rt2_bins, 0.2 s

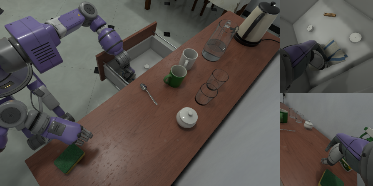R 499 119 958, 15 27 -95, 87 41 26, 17, tips 15 24 124, 15 69 125, 7 44 74, -10 40 66. L 254 543 627, 0 -41 -91, 0 -91 41, 0, tips 12 -35 124, 17 -49 125, 6 -45 63, -10 -43 56. Camera 728 101 1545, -32 41 -85, 70 71 8

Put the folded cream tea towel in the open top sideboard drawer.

0 128 128 128 128 128 128 188 128 123 128 128 133 128 128 128 128 128 128 128 128 132 143 134 130 128 255 128 128 128 128 128 128 128 128 128 128 128 128
